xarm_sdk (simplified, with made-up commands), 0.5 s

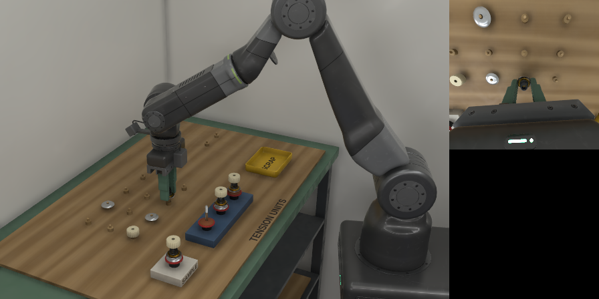R 579 -51 44, 0 1 -100, -21 -98 -1, 27. Camera 285 1140 780, 12 -88 -46, -99 -14 0
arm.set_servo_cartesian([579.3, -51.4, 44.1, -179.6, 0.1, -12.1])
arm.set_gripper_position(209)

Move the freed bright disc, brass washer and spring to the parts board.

arm.set_servo_cartesian([578.9, -51.0, 40.5, -179.6, 0.0, -12.1])
arm.set_gripper_position(147)
